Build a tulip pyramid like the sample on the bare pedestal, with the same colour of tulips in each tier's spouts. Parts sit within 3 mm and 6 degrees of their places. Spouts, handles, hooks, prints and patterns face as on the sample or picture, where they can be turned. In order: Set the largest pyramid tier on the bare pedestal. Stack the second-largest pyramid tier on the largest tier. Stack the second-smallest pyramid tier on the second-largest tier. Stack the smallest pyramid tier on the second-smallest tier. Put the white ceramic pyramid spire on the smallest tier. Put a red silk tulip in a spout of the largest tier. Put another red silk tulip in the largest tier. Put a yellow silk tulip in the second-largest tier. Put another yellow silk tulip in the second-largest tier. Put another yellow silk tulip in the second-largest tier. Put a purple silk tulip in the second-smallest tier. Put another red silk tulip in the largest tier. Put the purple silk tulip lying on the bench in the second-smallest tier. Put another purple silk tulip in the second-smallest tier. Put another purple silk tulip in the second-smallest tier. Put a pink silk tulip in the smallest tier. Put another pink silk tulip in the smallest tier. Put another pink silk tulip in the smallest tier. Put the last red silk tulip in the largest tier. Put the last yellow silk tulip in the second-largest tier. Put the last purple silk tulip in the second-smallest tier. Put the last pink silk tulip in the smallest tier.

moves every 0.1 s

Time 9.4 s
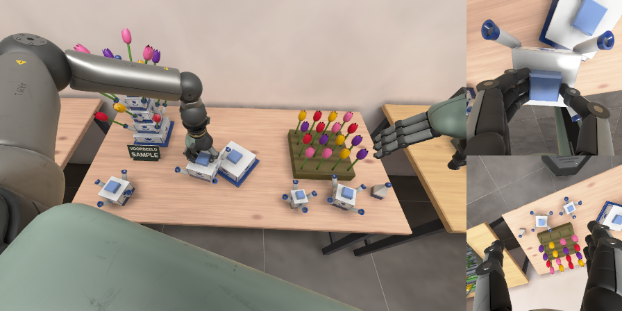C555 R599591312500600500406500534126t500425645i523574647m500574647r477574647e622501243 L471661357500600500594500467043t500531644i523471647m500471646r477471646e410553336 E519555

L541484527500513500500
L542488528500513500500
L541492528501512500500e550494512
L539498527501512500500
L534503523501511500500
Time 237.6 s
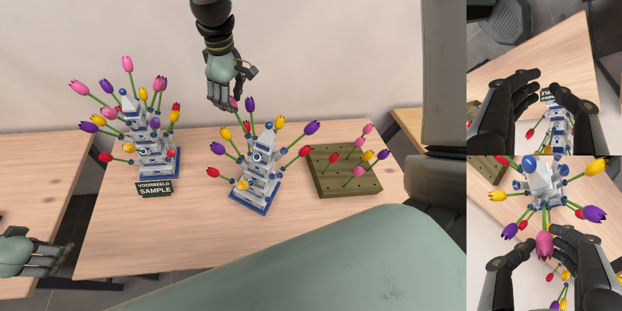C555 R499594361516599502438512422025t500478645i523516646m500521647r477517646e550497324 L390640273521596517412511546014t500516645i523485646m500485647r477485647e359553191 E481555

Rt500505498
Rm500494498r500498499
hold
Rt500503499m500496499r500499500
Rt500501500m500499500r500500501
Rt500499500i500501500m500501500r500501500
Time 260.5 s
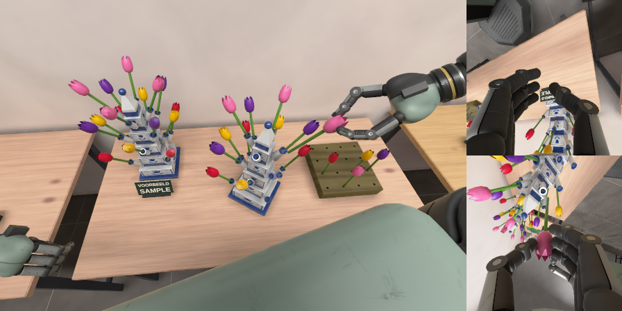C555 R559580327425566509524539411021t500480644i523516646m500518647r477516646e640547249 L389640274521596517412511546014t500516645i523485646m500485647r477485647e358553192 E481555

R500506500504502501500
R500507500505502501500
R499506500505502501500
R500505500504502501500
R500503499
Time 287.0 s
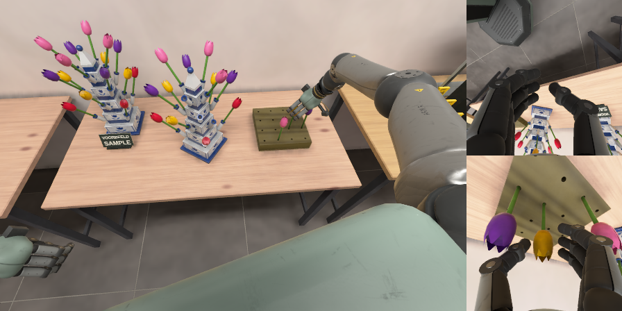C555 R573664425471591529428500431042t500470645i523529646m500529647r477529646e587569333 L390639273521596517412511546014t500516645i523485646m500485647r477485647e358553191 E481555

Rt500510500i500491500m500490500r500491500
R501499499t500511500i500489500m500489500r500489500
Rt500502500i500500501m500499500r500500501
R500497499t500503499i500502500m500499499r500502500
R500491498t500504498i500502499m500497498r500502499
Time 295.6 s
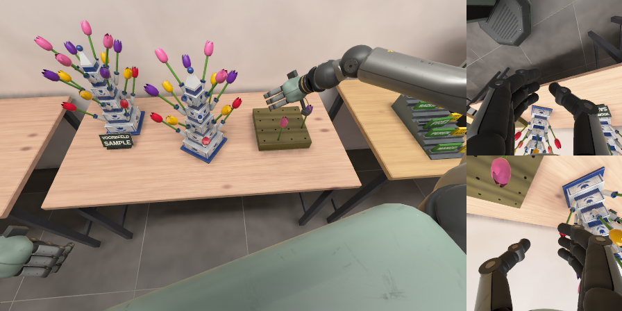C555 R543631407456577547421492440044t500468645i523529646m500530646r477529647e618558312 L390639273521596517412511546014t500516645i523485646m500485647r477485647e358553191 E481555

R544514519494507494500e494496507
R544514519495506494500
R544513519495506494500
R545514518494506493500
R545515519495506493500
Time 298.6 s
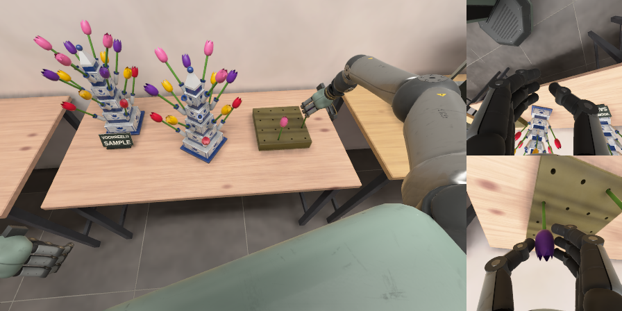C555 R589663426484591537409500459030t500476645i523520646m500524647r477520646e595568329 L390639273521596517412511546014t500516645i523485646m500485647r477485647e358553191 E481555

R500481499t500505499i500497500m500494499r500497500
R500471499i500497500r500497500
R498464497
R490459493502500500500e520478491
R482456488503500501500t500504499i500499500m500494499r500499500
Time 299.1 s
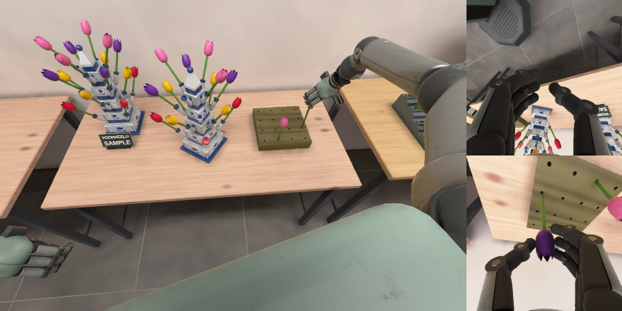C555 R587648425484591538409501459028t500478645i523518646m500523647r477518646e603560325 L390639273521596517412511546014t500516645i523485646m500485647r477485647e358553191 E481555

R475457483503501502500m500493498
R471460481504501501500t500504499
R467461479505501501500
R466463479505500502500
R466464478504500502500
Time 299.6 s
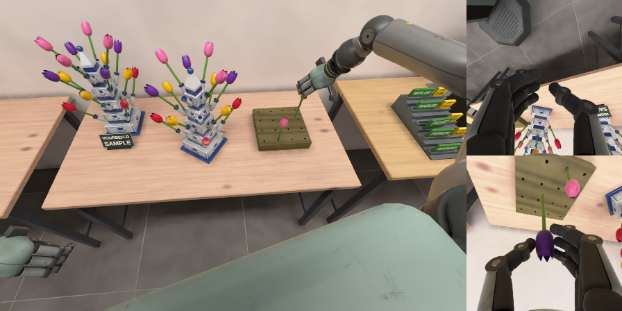C555 R571627416482587546408502461027t500478645i523517646m500523647r477517646e615554315 L390640273521596517412511546014t500516645i523485646m500485647r477485647e358553191 E481555

R466464478504501502500
R466464478505501502500
R467465478505500502500
R466464478505500501500e499490501 Le499501502
R466465478504501501500e495489505
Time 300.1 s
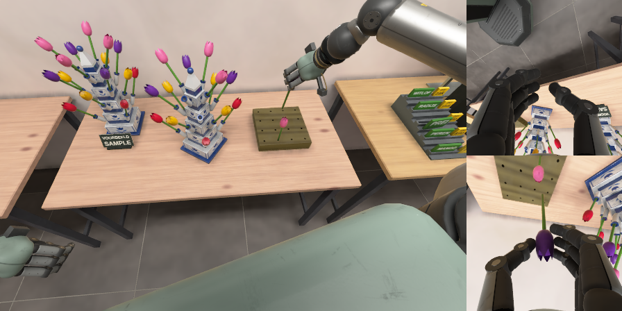C555 R553607404481582554407503463027t500478645i523517646m500523647r477517646e618549312 L390640273521596517412511546014t500516645i523485646m500485647r477485647e358553192 E481555

R464466478504501502500e493490507
R463468477505501502500
R463469476505501502500
R463471476505500502500
R461474475505500501500e481483516
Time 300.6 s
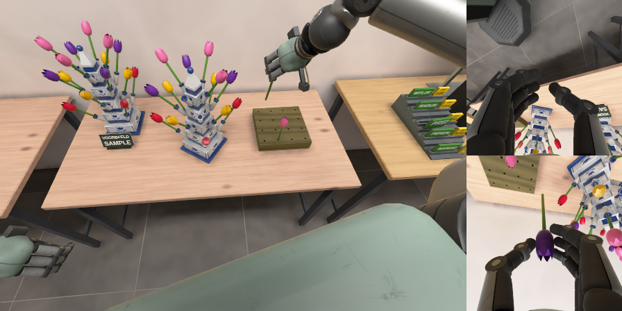C555 R532590393479576562407503464027t500478645i523517646m500523647r477517646e613544317 L390640273521596517412511546014t500516645i523485646m500485647r477485647e358553191 E481555

R460476475505501501500e477474517
R458480474505501502500e472465516
R457484472505501502500e465462516
R457490471505501502500e461459514
R456495471505501502500e451455512
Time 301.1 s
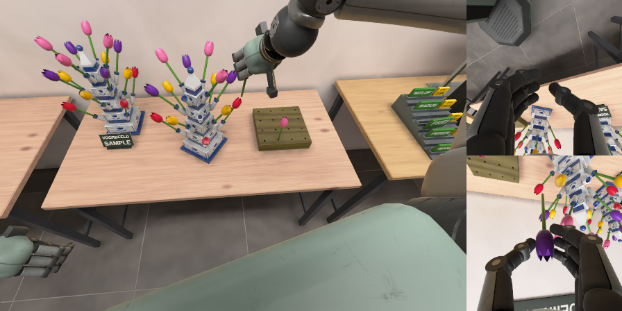C555 R509580379478568570406504466027t500478645i523517646m500523647r477517646e597525326 L390640273521596517412511546014t500516645i523485646m500485647r477485647e358553191 E481555

R456502472505501502500e442453509
R456509472505501501500e432454505
R457514474504501501500e425458499
R457518477504501502500e419464492
R463523484504501502500e425481493
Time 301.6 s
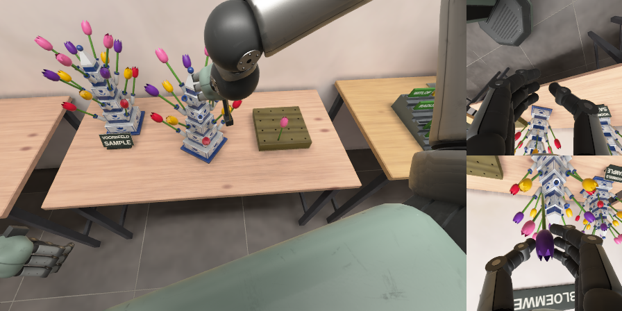C555 R485586366478560577405505469027t500478645i523517646m500523647r477517646e559501327 L390640273521596517412511546014t500516645i523485646m500485647r477485647e359553191 E481555

R471527492e442503500
R482526500501500501500e464514506
R493520505
R499510504
hold
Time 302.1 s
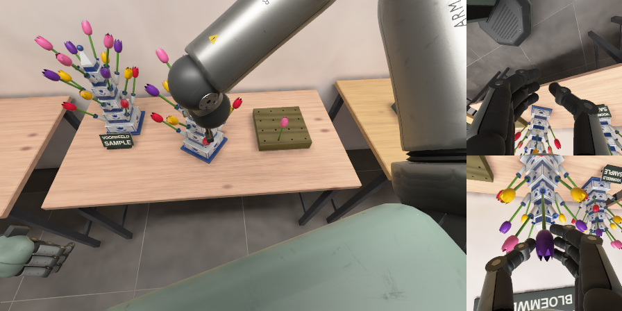C555 R475597366478558578405505470027t500478645i523517646m500523647r477517646e542505328 L390640273521596517412511546014t500516645i523485646m500485647r477485647e359553191 E481555

hold
hold
R501505502502499501500
R501511506503499502500
R502512506
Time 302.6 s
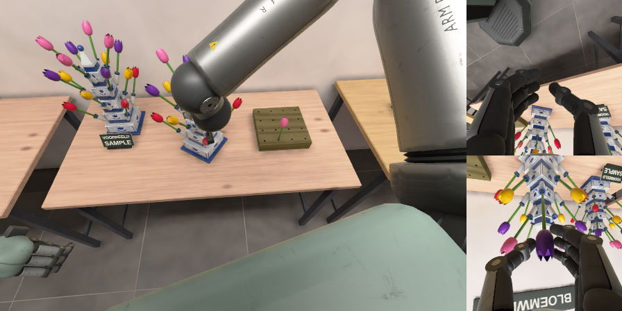C555 R475599367476556579405504469027t500478645i523517646m500523647r477517646e541507330 L390640273521596517412511546014t500516645i523485646m500485647r477485647e359553192 E481555

R502509505501500501500
R501507504
R500506502
R500506502
R500505503
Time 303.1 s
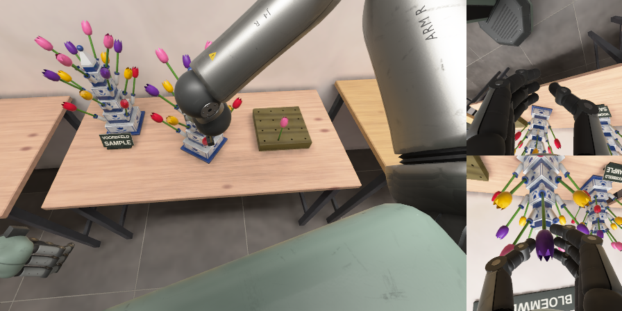C555 R475604369476555580405504469027t500478645i523517646m500523647r477517646e540511332 L390640273521596517412511546014t500516645i523485646m500485647r477485647e359553191 E481555

R501503502
hold
hold
hold
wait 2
R502500499
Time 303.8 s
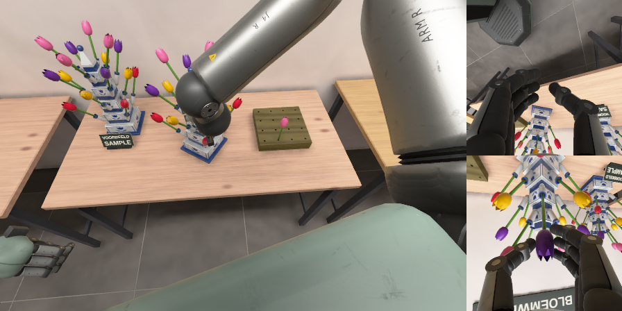C555 R474605370476555580405504469027t500478645i523517646m500523647r477517646e541512332 L390640273521596517412511546014t500516645i523485646m500485647r477485647e359553191 E481555

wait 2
R502499499
hold
R502500500
R501505503
R500510506e496507502
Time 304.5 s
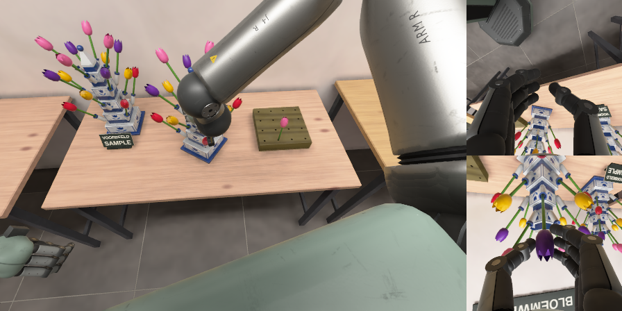C555 R475606371476555580405504469027t500478645i523517646m500523647r477517646e541513333 L390640273521596517412511546014t500516645i523485646m500485647r477485647e359553192 E481555

R499512507e496509503
R499512507e502516507
R500510506e506519509
R501508505e505516507
Re503510504
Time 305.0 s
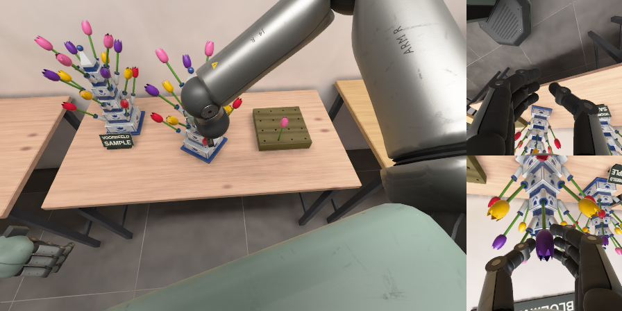C555 R474613375476555580405504469027t500478645i523517646m500523647r477517646e542520336 L390640273521596517412511546014t500516645i523485646m500485647r477485647e359553191 E481555

hold
R501499498
hold
R502500499500501500500t500503500m500495499
R502499500t500501500m500498500
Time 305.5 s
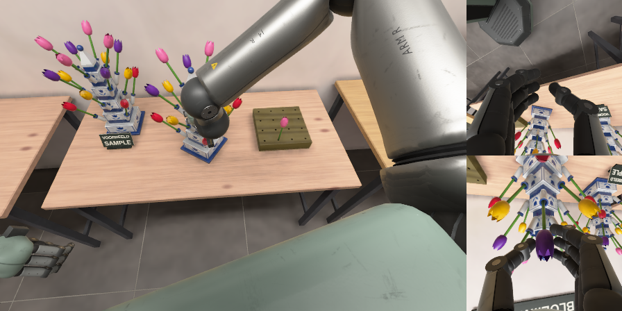C555 R474613375477555580405504469027t500478645i523517646m500523647r477517646e542520336 L390640273521596517412511546014t500516645i523485646m500485647r477485647e359553191 E481555

Rt500499500m500501500
Ri500501500r500501500
Rt500499500i500502500m500501500r500502500
Rt500499500m500501500
Rt500497500i500504500m500503500r500504500
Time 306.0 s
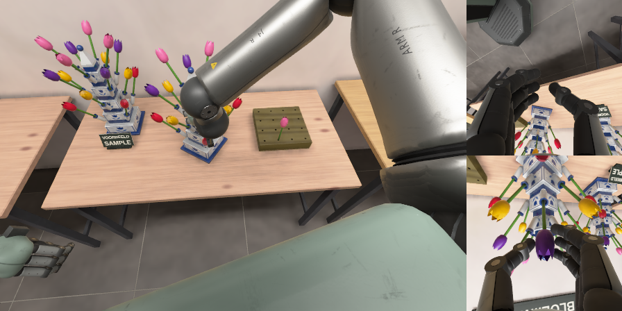C555 R474612375477555580405504470031t500476645i523519646m500525647r477519646e542520336 L390640273521596517412511546014t500516645i523485646m500485647r477485647e359553191 E481555

Rt500493499i500508500m500506499r500509500
Rt500493499i500510500m500506499r500510500
Rt500494500m500504500
Rt500497500m500501500
hold
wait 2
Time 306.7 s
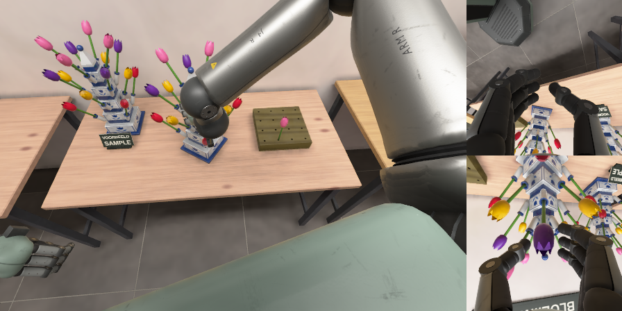C555 R474612375477555580405504470044t500469645i523529646m500530647r477529646e542520336 L390640273521596517412511546014t500516645i523485646m500485647r477485647e359553191 E481555

R502492495
R504484490
R510476487499500500500
R516475488498499500500
R530489498496499499500
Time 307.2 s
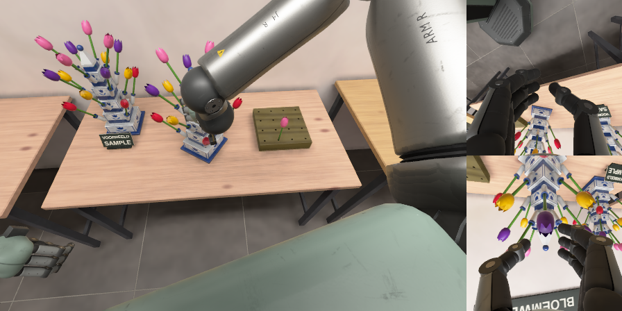C555 R476605371476556579405504469044t500469645i523530646m500530647r477529646e547514334 L390640273521596517412512546014t500516645i523485646m500485647r477485647e359553191 E481555

R542507511493499498500
R546518519492499497500
R545522521492498498500e568529499
R543523521492498498500e568537495
R542522520492498498500e560536490
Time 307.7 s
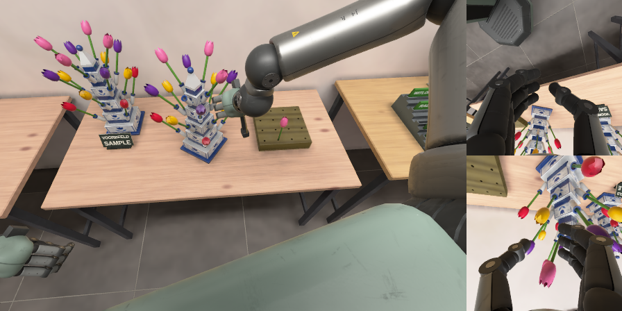C555 R498612378477567571406503467044t500469645i523530646m500530647r477529646e581525333 L390640273521596517412511546014t500516645i523485646m500485647r477485647e358553191 E481555

R542522520492498497500e551529486
R542522520493498497500e542527485
R543523520493499498500e534523485
R543523521492499498500
R543523521492498497500
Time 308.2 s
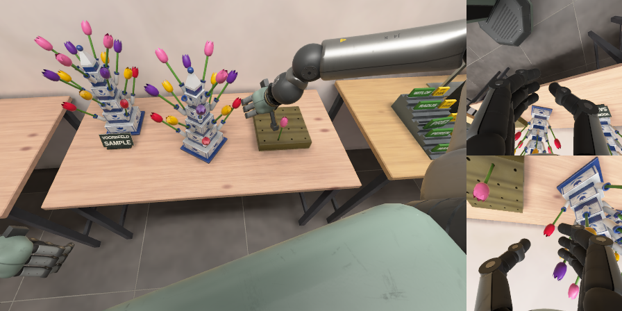C555 R523626390479579558407502464044t500469645i523530646m500530647r477529646e603538325 L390639273521596517412511546014t500516645i523485646m500485647r477485647e358553191 E481555

R542522520493498498500e517517490
R542522520493499498500e512516493
R543523520492499497500
R542524520492499497500
R540527519493499498500
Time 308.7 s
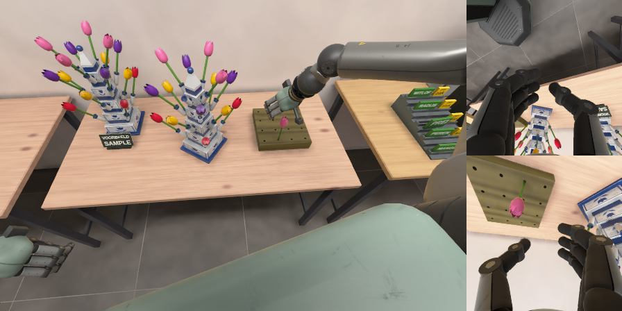C555 R546640401482588545408501461044t500469645i523530646m500530647r477529646e609545322 L390640273521596517412511546014t500516645i523485646m500485647r477485647e358553191 E481555

R536530518494499498500
R529534514495499498500
R517535508497499499500
R507534502
R501527499
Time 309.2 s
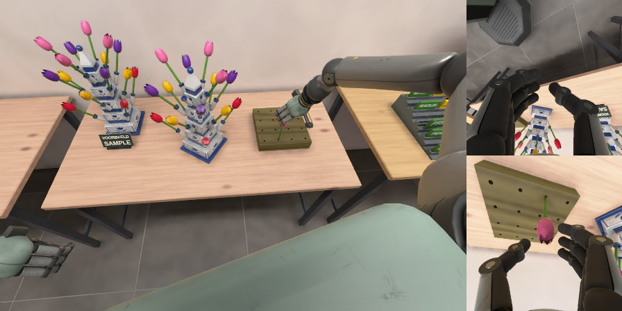C555 R558658408483591537409499459044t500469645i523530646m500530647r477529646e604552325 L390640273521596517412511546014t500516645i523485646m500485647r477485647e358553191 E481555

R500520498
R500510498
hold
R500499499
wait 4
R500499499
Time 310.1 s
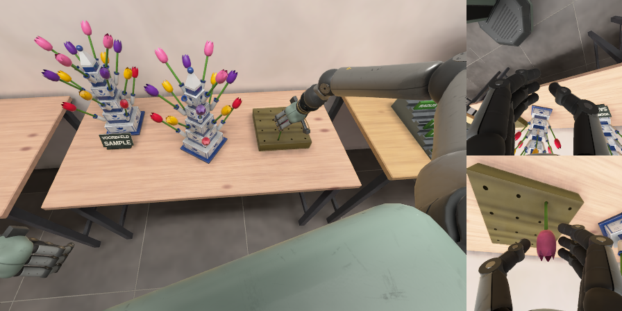C555 R558664407483591537409500459044t500469645i523530646m500530647r477529646e603555326 L390640273521596517412511546014t500516645i523485646m500485647r477485647e358553191 E481555

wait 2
R499499499t500501500i500499500m500498500r500499500
R499498498t500505500i500496500m500495500r500496500
R499498498t500508500i500492500m500492500r500492500
Rt500511500i500490500m500490500r500490500
Rt500511500i500489500m500489500r500489500
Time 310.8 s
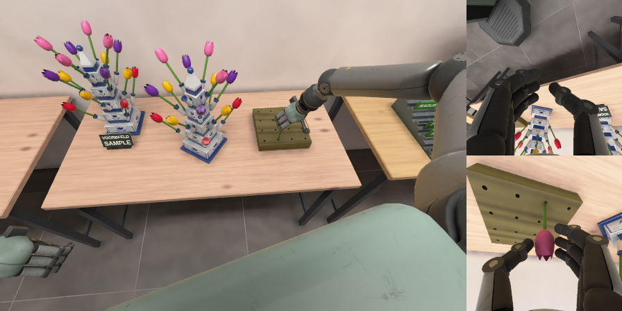C555 R558664407483591537409500459031t500475645i523523646m500523647r477523646e603555326 L390640273521596517412511546014t500516645i523485646m500485647r477485647e358553191 E481555

R500498499t500502499i500501500m500499499r500501500
R501491499t500503499i500502500m500498499r500502500
R501482499t500502498m500497498
R500472499t500506499i500497500m500493499r500497500
R499465498t500505499
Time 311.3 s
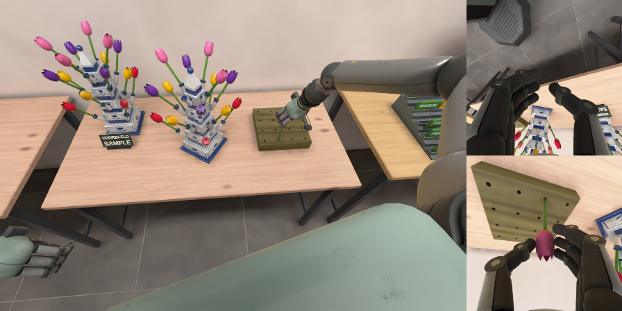C555 R558657407483591538409500459028t500478644i523521646m500523647r477521646e605552324 L390640273521596517412511546014t500516645i523485646m500485647r477485647e358553191 E481555

R491459494501499499500
R483457488502498497500
R475459483503497497500t500505499m500493498
R471461480503496496500
R468464478503496496500
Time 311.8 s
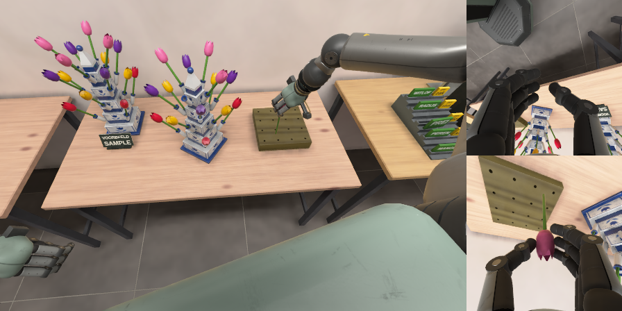C555 R548635401485590541411506455026t500479645i523518646m500523647r477518646e608544322 L390640273521596517412511546014t500516645i523485646m500485647r477485647e358553191 E481555

R466465478504496496500e491482505
R467467478504496496500e487481507
R466466477504496496500e483480509
R466466477503496496500
R465465478504496496500
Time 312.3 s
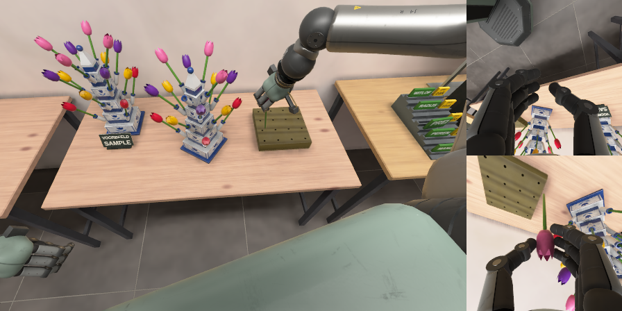C555 R529616389489588546415516449026t500479645i523518646m500522647r477518646e602534325 L390640273521596517412511546014t500516645i523485646m500485647r477485647e358553191 E481555

R466468478504496496500
R465468478504496496500
R465468479503496496500e465472509
R463468480503495496500e459461504
R462469482504496496500e454454499
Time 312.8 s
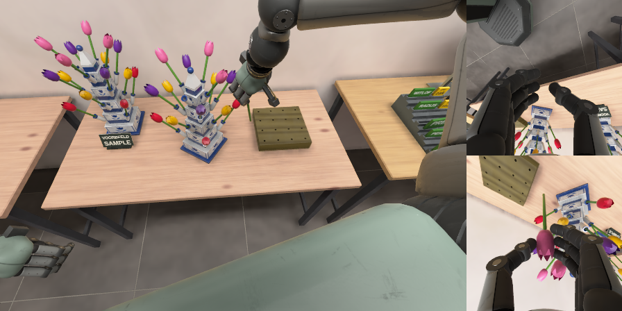C555 R509599378491585552421526444026t500479645i523518646m500522647r477518646e585519330 L390640273521596517412511546014t500516645i523485646m500485647r477485647e358553191 E481555

R461471483504496496500e452459496
R458472484504495496500e450461492
R458474486504495496500e449469491
R456476489504496496500e448472488
R455480492504496496500e447476484
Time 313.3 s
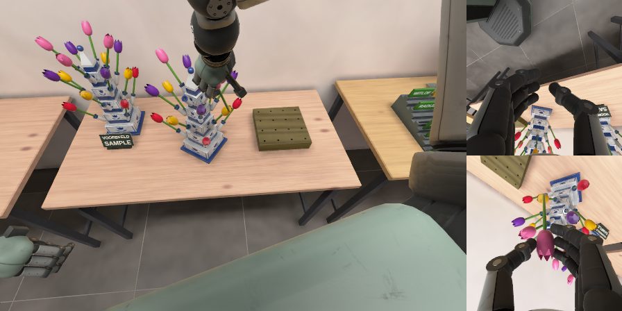C555 R486584371494581558428537441026t500479645i523518646m500522647r477518646e558499325 L390640273521596517412511546014t500516645i523485646m500485647r477485647e359553192 E481555

R453483496505495496500e447485486
R452486499505495496500e449495490
R451489503504496497500e448501490
R451492505504496497500
R454495506504496497500
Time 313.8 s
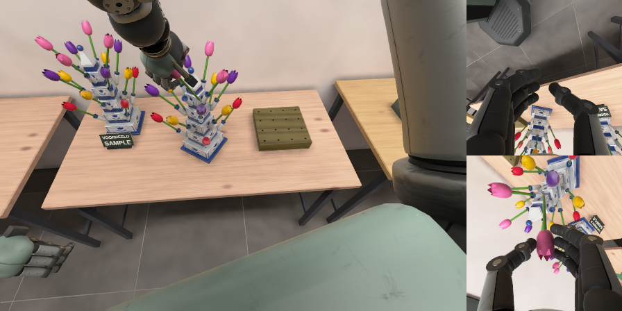C555 R458577372495577564436547439026t500479645i523518646m500522647r477518646e530495319 L390640273521596517412511546014t500516645i523485646m500485647r477485647e359553192 E481555

R459499506504496497500
R472503506503497498500
R485506506502498499500
R496504504
R501501501501499500500
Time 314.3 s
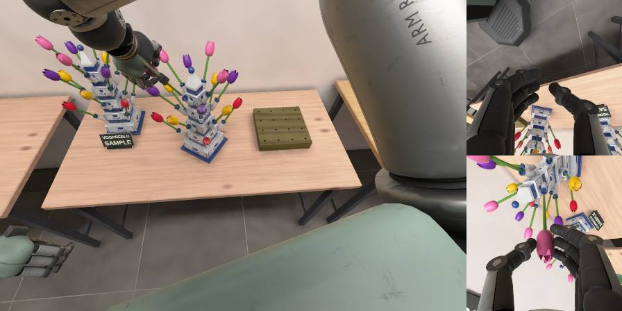C555 R445579376495574567441552438026t500479645i523518646m500522647r477518646e517500316 L390640273521596517412512546014t500516645i523485646m500485647r477485647e359553192 E481555

hold
hold
hold
hold
R502500499
